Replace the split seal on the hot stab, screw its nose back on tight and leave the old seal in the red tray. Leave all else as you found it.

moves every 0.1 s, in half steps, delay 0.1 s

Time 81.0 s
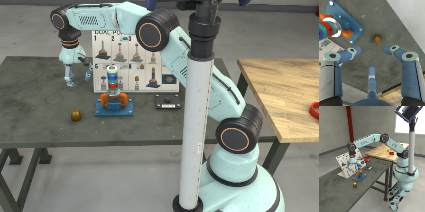C542 R428667471501600500404501471058t500463647i532518646m468519646e506590433

R471606485
R482592491
R493574496
R498550499
R500530500
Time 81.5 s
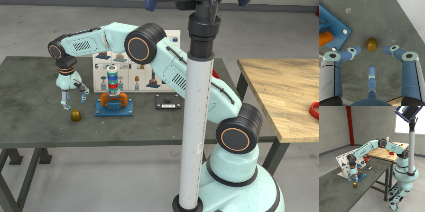C542 R422693468500600500404500471058t500463647i532518646m468519646e497602434

R502514501
hold
hold
hold
R498508499
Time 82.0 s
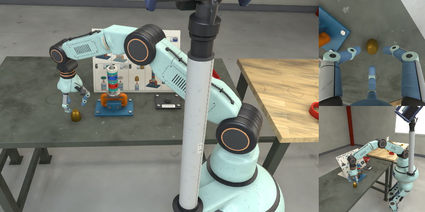C542 R423695468500600500404500471058t500463647i532518646m468519646e497603435

R498518499
R499534498
R501546498
R500550500
R498546501
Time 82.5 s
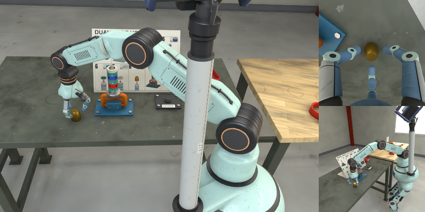C542 R423703468500600500404500471058t500463647i532518646m468519646e496606435

R500538500
R500524500
R500510500
R500504500
hold
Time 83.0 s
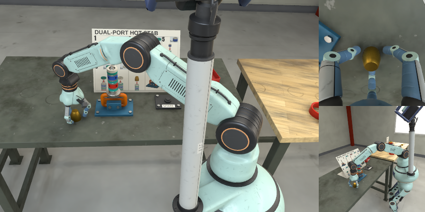C542 R422710468500600500404500471058t500463647i532518646m468519646e494610436

hold
Rt500506500i495497501m504497501
Rt500512500i490494501m509494501
Rt500512500i490494500m510494500
Rt500504499i495497498m505497498
Rt500511495i486492493m514492493
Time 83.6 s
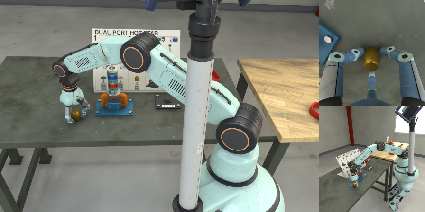C542 R422710468500600500404500471040t500472647i524514647m475514647e494610436

Rt500518491i478487487m521488488
R500496500t500521490i475486486m524487487
R500488500t500525488i471483482m528484483
R500476500t500526487i469482480m530482481
R500458500
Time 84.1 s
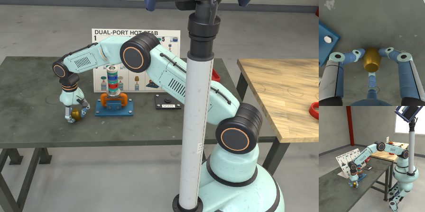C542 R422709468500600500404500471034t500475645i522513645m479513645e494609436

R502440501500498500500
R506422502500486500500
R512414503500472500500
R516406509500458500500
R520408510500446500500
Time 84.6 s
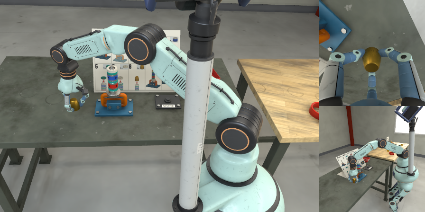C542 R423693469500600500408500461034t500475645i521513645m479513645e498601434

R524406511500440500500
R526408512499438498500
R523408513499436498500
R523410513500438500500
R529410515500440500500
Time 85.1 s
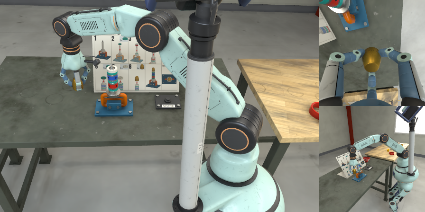C542 R430665472500600500448500414034t500475645i521513645m479513645e508588433

R537414517500438500500
R545426523500438500500
R558440529501438498500
R571460537501438498500
R578478539500438500500
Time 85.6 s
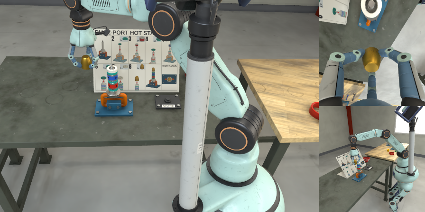C542 R441647478499600500499500400034t500475645i521513645m479513645e516580433

R574490538498438499500
R565498533501440498500i470481480m529482481
R547514524501448498500
R533524516500458500500
R518526509500476500500
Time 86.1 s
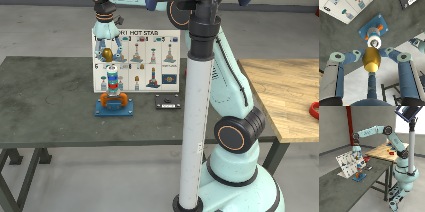C542 R460647487500600500556500417034t500475645i522512645m479513645e528572434

R508518502500490500500
R500510500
hold
R500496500
hold
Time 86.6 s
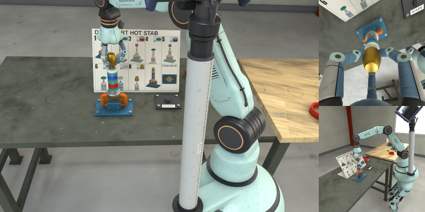C542 R462651488500600500562500422034t500475645i522512645m479513645e528572434

hold
hold
R501500498
R501504498
R501506498
R500506500
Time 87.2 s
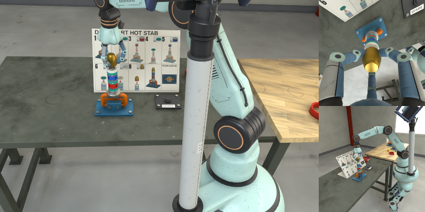C542 R462651488500600500562500421034t500475645i522512645m479513645e528572434

R500506500
R500508500
R500508500
R500508500
R501506498
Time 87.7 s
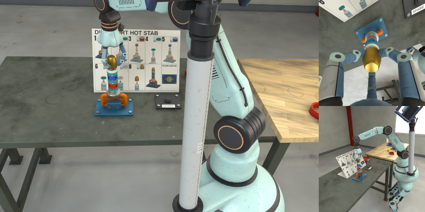C542 R462654488500600500562500421034t500475645i522512645m479513645e528573435

R500498500
hold
hold
Rm528481482
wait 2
R501500498500506500500
R501500498500514500500
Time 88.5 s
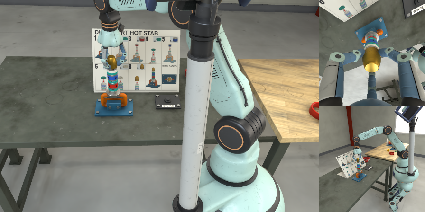C542 R462654488500600500562500421034t500475645i522512645m479512645e528573435

R501500498500524500500
R501500498500534500500
R501500498500552500500
R501500498500572500500
R501500498500590500500
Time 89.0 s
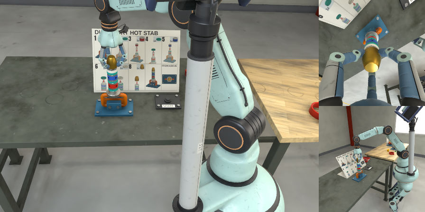C542 R462654488499600500537500407034t500474645i522512645m479512645e528572434

R501500498500600500500
R501500498498602499500
R501500498498606499500
R501500498500606500500
R501500498500606500500
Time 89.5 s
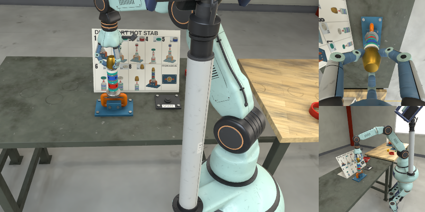C542 R462654488499600500440500420034t500474645i521512645m478512645e528572434

R501500498500606500500
R501500498500604500500
R501500498500606500500
R501500498498606499500
R501500498498606499500
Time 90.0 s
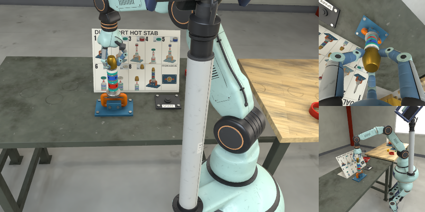C542 R462654488500600500400500507034t500475645i521512645m478512645e528573435

R501500498500606500500
R501500496500604500500
R501500496500604500500
R501500496500604500500
R501500496500604500500
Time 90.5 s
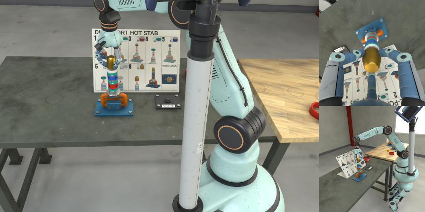C542 R462654488500600500451500587034t500475645i521512645m478512645e528573435

R501500496500604500500
R501500498500606500500
R501500496500606500500
R501498496500606500500
R501498498500606500500
